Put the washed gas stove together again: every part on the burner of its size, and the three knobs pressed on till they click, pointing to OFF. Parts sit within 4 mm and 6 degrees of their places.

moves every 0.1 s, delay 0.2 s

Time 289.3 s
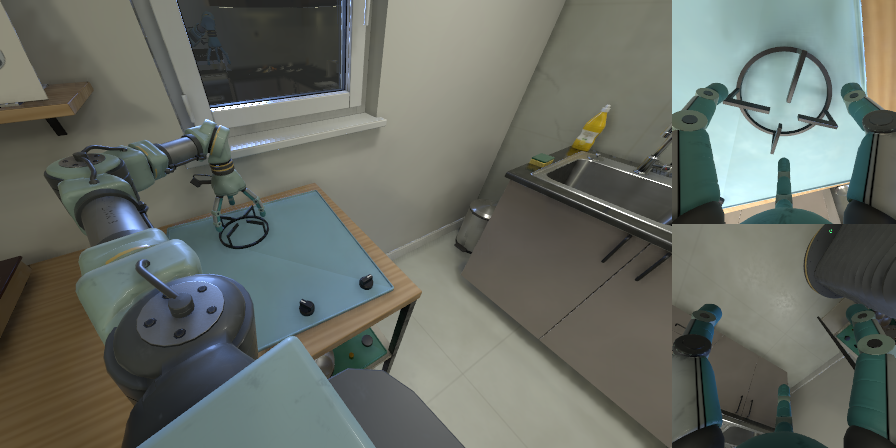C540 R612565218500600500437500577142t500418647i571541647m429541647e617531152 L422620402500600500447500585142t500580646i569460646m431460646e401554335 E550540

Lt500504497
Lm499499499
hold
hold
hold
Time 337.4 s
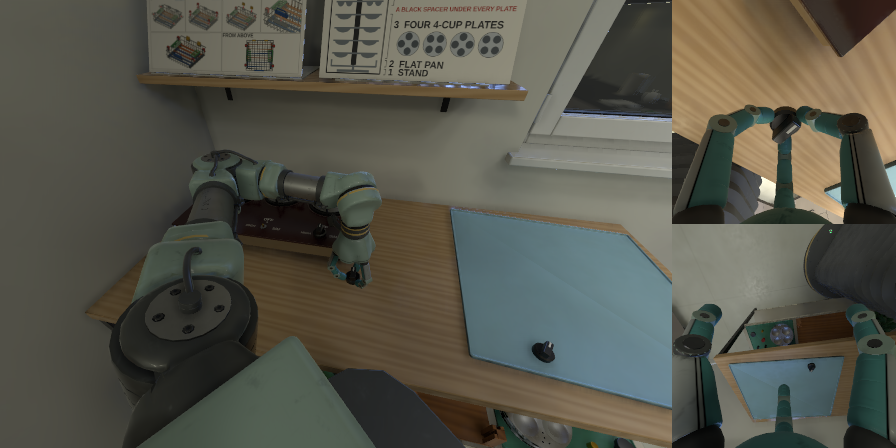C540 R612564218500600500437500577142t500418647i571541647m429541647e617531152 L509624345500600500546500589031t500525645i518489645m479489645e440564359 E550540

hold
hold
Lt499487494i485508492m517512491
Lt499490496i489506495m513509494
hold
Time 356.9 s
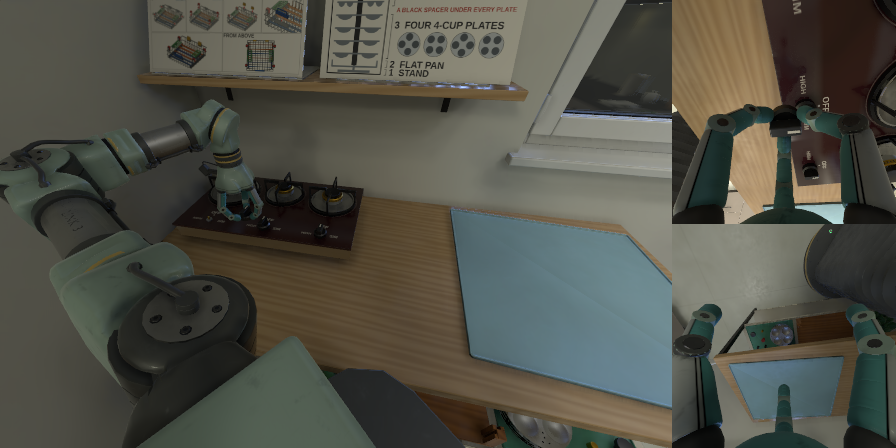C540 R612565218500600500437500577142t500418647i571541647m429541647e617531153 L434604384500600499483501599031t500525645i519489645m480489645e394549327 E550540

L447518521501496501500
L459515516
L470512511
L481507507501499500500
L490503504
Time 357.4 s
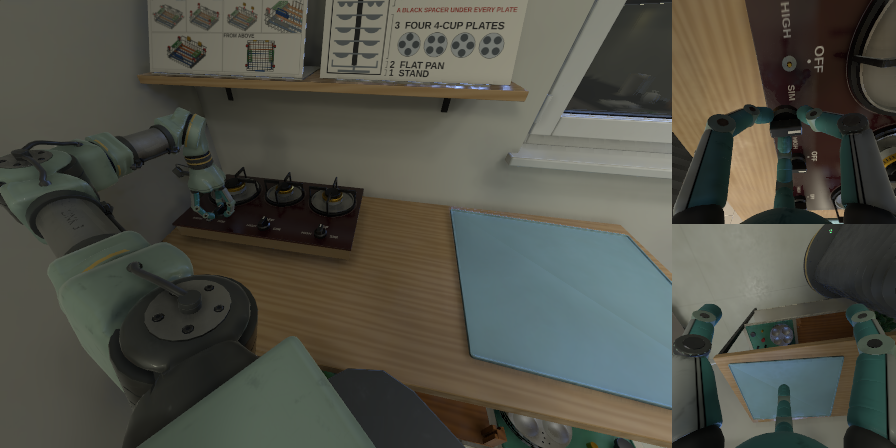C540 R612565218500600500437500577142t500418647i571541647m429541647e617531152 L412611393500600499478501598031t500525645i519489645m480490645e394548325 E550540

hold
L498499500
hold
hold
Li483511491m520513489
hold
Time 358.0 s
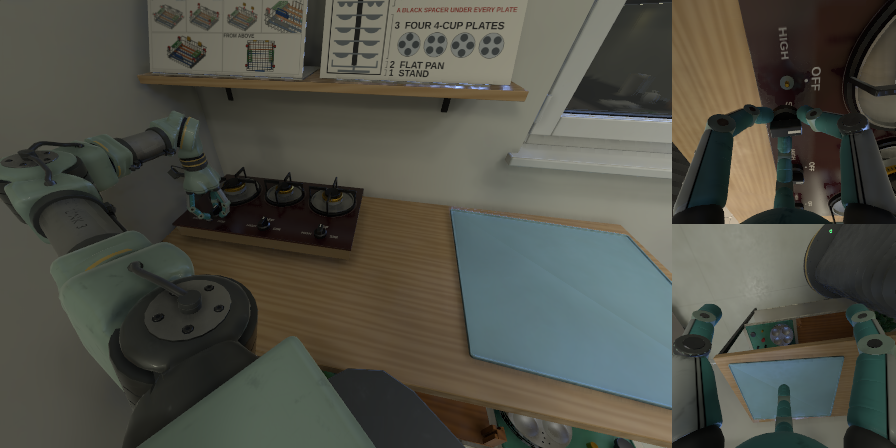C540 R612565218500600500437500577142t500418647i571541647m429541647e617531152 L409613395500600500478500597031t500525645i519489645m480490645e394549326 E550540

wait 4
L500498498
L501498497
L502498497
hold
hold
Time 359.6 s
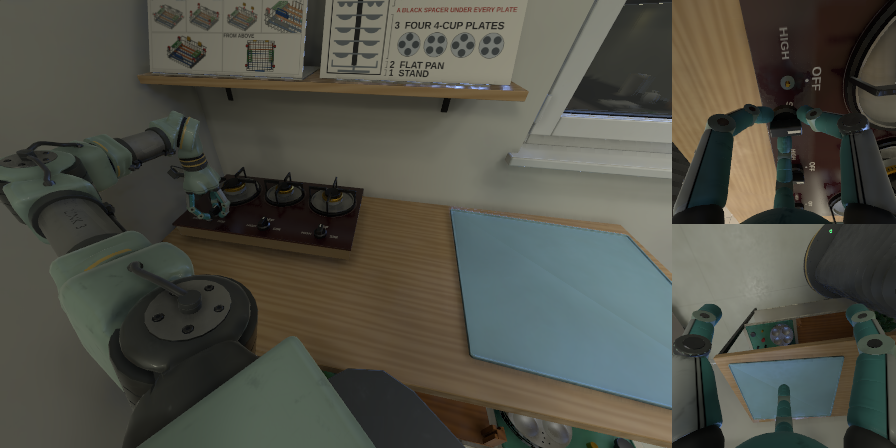C540 R612565218500600500437500577142t500418647i571541647m429541647e617531152 L408612395500600500478500597031t500525645i519489645m480489645e394549326 E550540

L481503506500501501500
L488503503
L494503501
L498503500
L499503499501500500500
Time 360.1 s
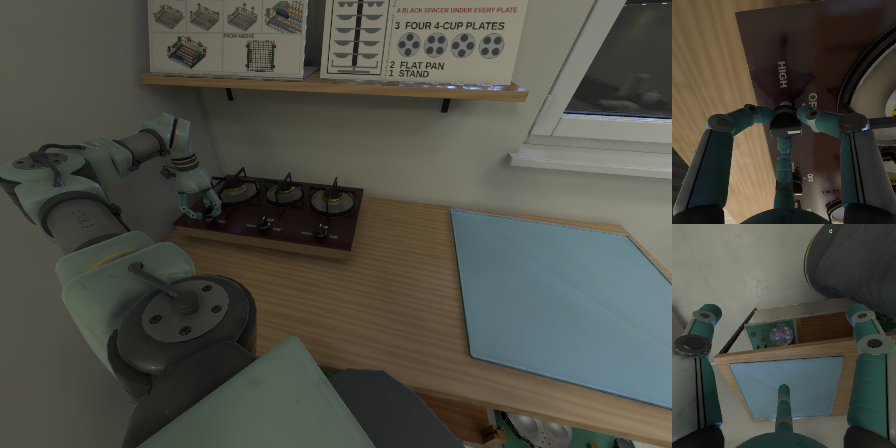C540 R612565218500600500437500577142t500418647i571541647m429541647e617531152 L401614398500600500478500598031t500525645i519489645m480489645e395550328 E550540

L500503499
L500503498
L500504498
L500506499
L500507499
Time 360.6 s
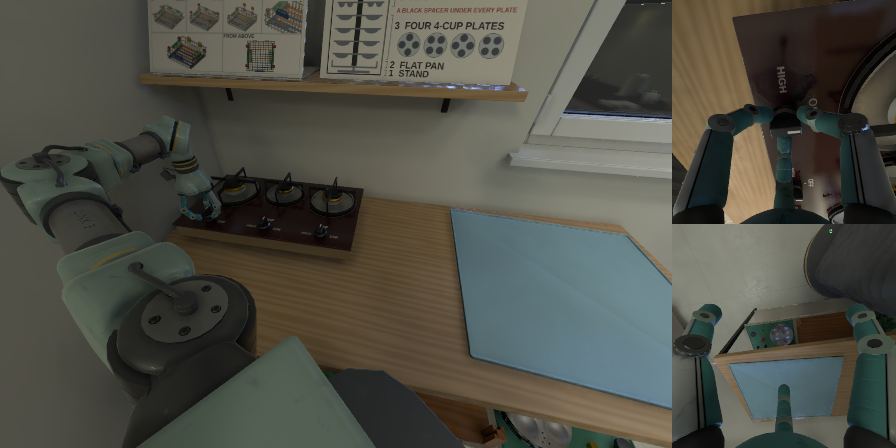C540 R612565218500600500437500577142t500418647i571541647m429541647e617531152 L400616398500600500478500598031t500525645i519489645m480489645e395551328 E550540

L500508499
hold
hold
hold
hold
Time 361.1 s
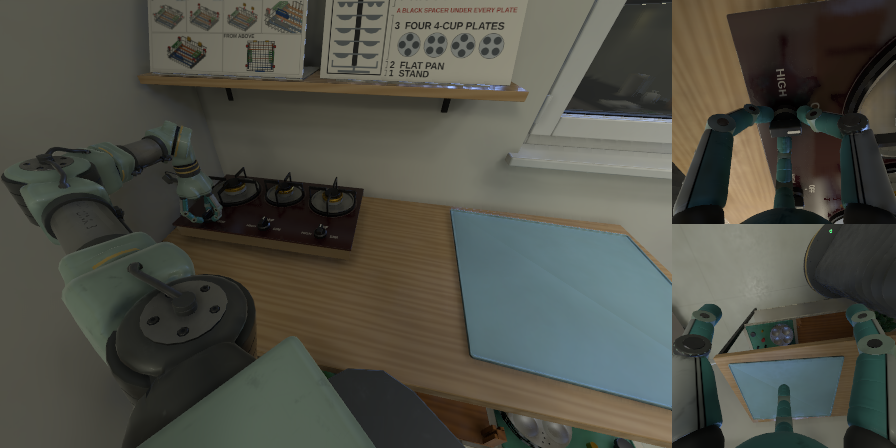C540 R612565218500600500437500577142t500418647i571541647m429541647e617531152 L400619398500600500478500598031t500525645i519489645m480489645e395552328 E550540

L500503498t499479490i479513488m523516485
L500506498t499469482i467519475m535522472
L500508498t499468480i466520473m536523470
L500510498t499468480
L500512499i466520475
L500514499t500469482i465519472m536521471
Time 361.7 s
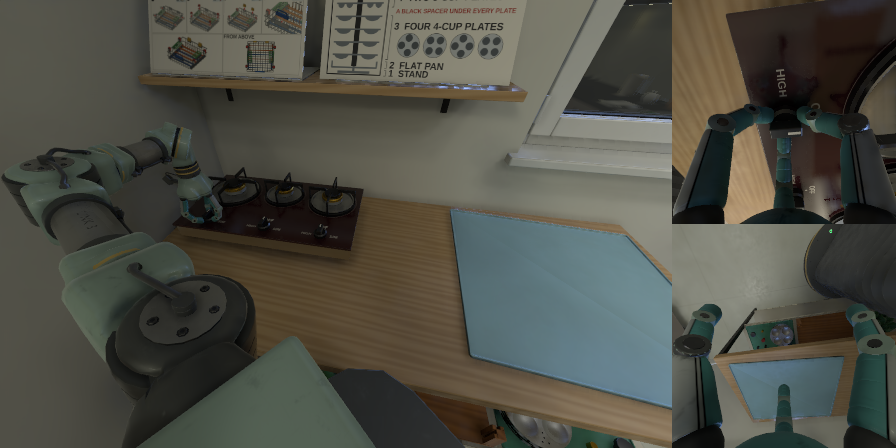C539 R612565218500600500437500577142t500418647i571541647m429541647e617531153 L400619399500600501478499598029t500525645i519490644m481489644e395552328 E550540

L500516499
L500518499
hold
L500516499
L500511499
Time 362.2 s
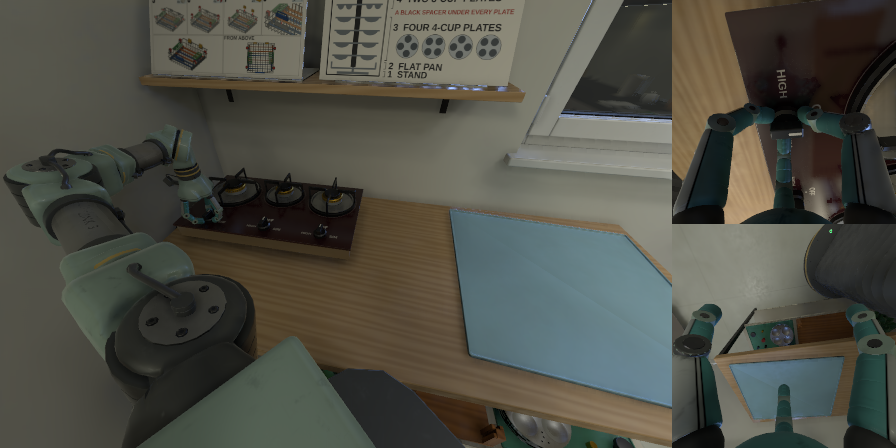C539 R612565218500600500437500577142t500418647i571541647m429541647e616531154 L400620399500600502478498597029t500525644i519491643m482490643e395552330 E550540

L500505500
L500499500
L500495500
L500494499
hold
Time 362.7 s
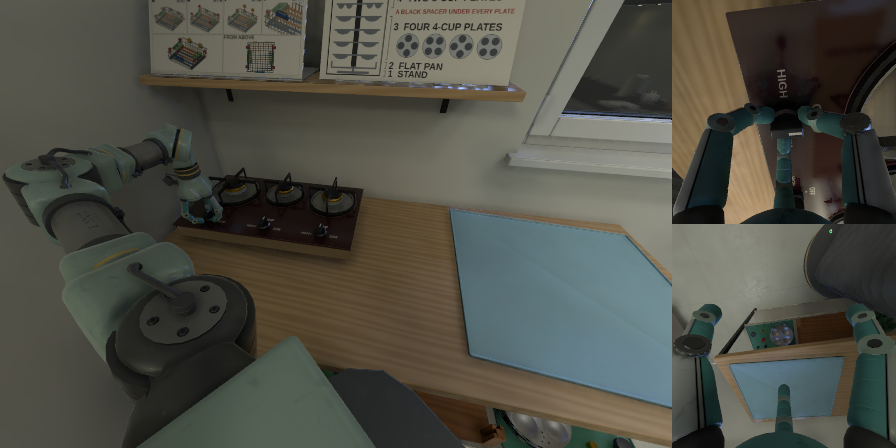C539 R612565218500600500437500577142t500418647i571541647m429541647e617531154 L400620399500600501478499598029t500526644i519491643m481490643e395552329 E550540

hold
hold
hold
L500498498
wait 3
Lt500480491i477513486m524514485
Lt500496499i495503499m505503499
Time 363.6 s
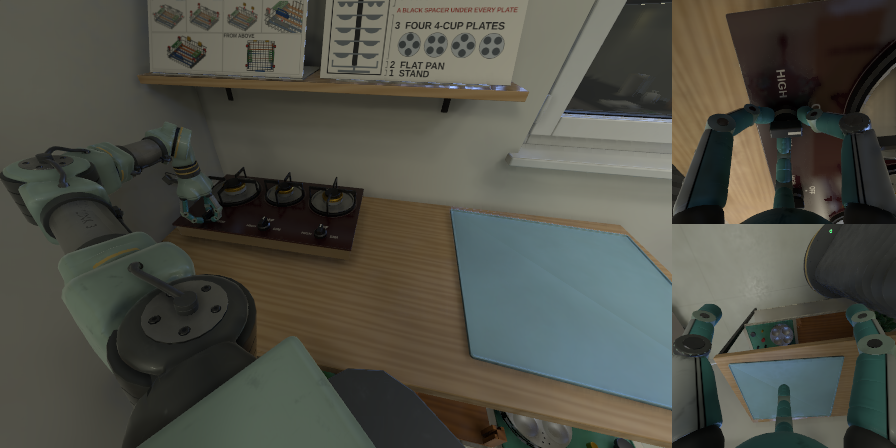C540 R612565218500600500437500577142t500418647i571541647m429541647e617531152 L400619398500600500478500598029t500525644i519490643m481489644e395551328 E550540

Lt500501500i501500500m499500500
L500498498t500502500i502499500m498499500
Lt500501499
hold
Lm500499500
hold
L500496499
L500490499
L501482499
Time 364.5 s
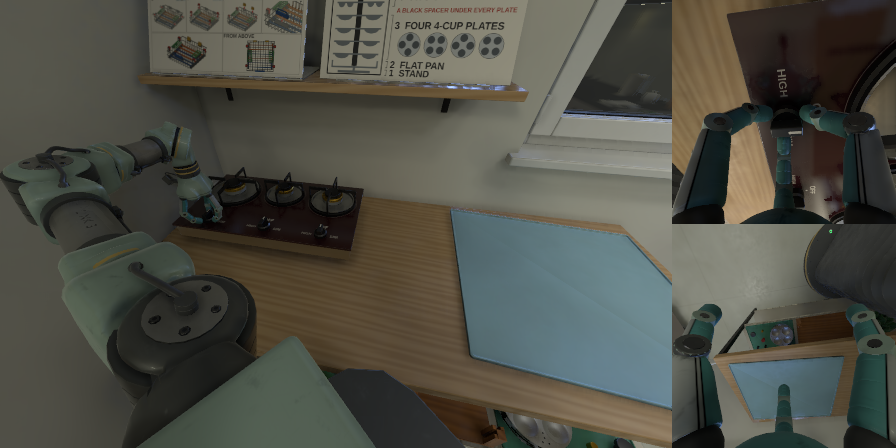C540 R612565218500600500437500577142t500418647i571541647m429541647e617531152 L400619398500600500478500598036t500529644i522489644m479488644e395551328 E550540

L504471498
L511463495i502498500m497499500
L524458489t500500501i503498501
L540458483t500507501i509494501m491495501e496488492
L557460476t500513502i513492502m487492502e497492495
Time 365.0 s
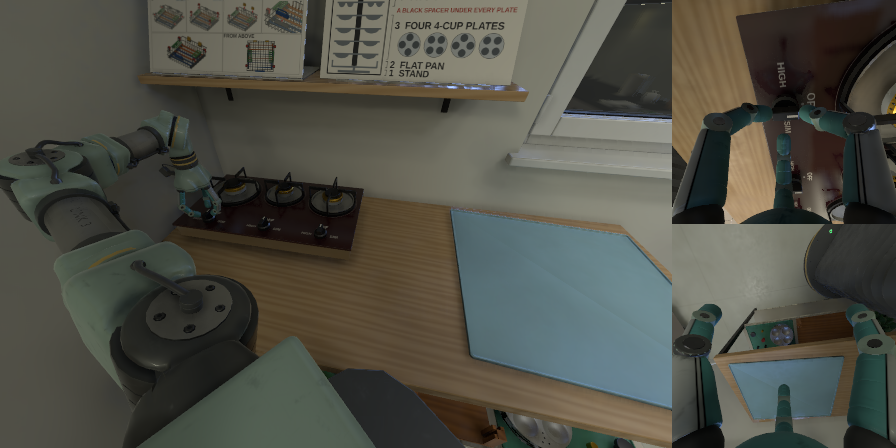C540 R612565218500600500437500577142t500418647i571541647m429541647e617531152 L402611398500600500478500598037t500528644i522488644m478487645e395549327 E550540

L568463473t500513502i512492502m488493502
L571466471
L567469472m496498500
L559473475m498499500
L549477479499500499500t500501500i501499500
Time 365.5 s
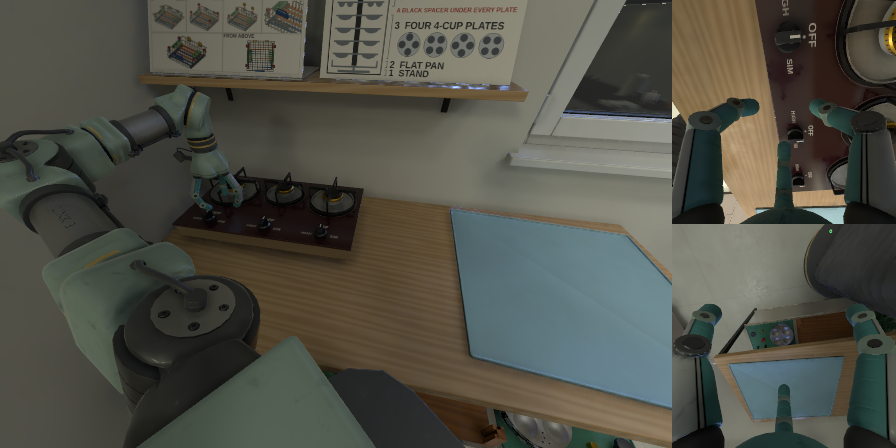C540 R612565218500600500437500577142t500418647i571541647m429541647e617531153 L423597389499600501478499598067t500542647i536480647m464479647e394545325 E550540

L538482484i501499500
L527488488
L516492492
L509495495
hold
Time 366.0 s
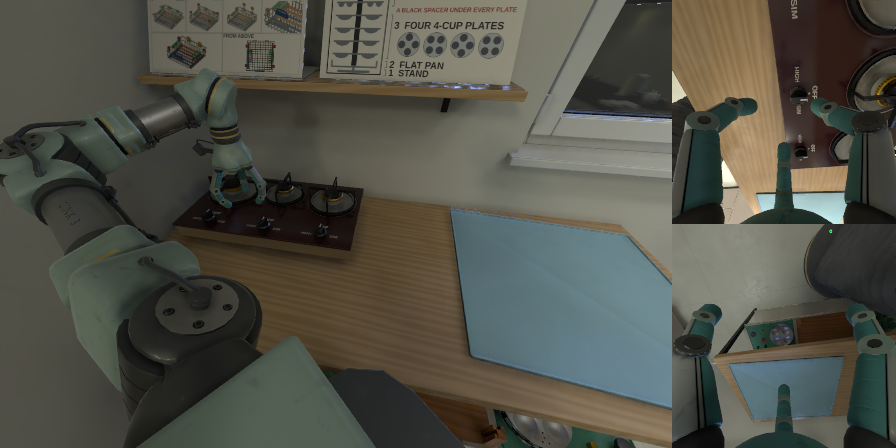C540 R612565218500600500437500577142t500418647i571541647m429541647e617531152 L440590383500600500478500598069t500543647i537479647m463479646e396544328 E550540

hold
hold
hold
hold
hold
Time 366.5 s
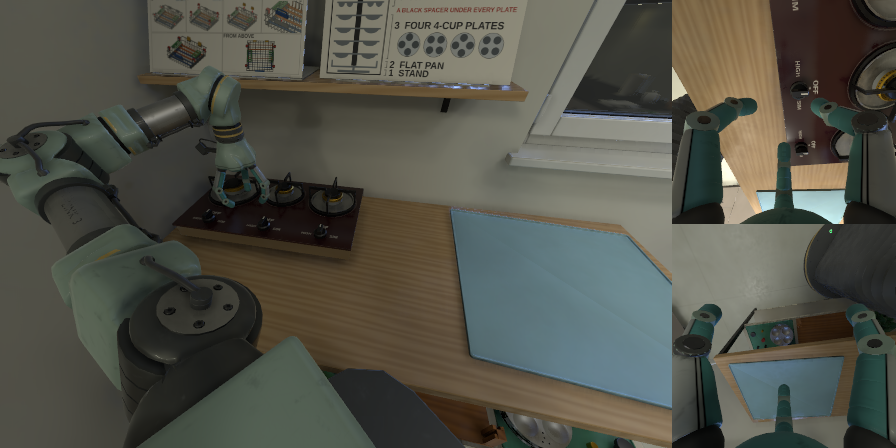C540 R612565218500600500437500577142t500418647i571541647m429541647e617531152 L441589382500600500478500598069t500543647i537479647m463479646e397544329 E550540

hold
hold
hold
hold
hold
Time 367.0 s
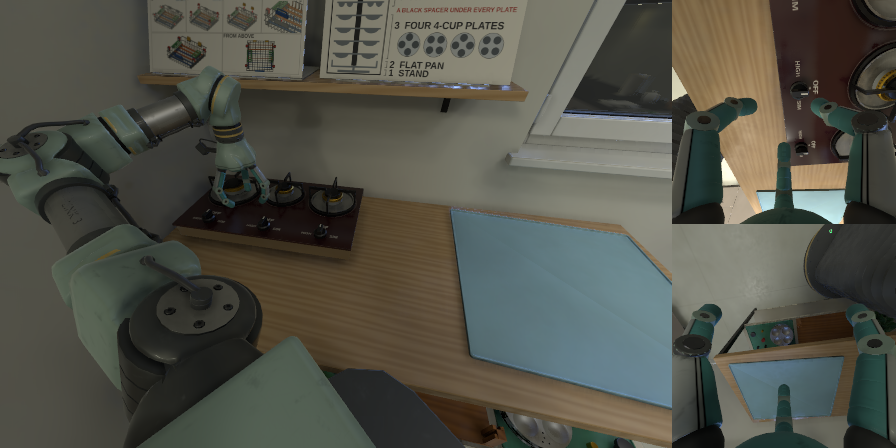C540 R612565218500600500437500577142t500418647i571541647m429541647e617531152 L441589382500600500478500598069t500543647i537479647m463479646e397544329 E550540

done
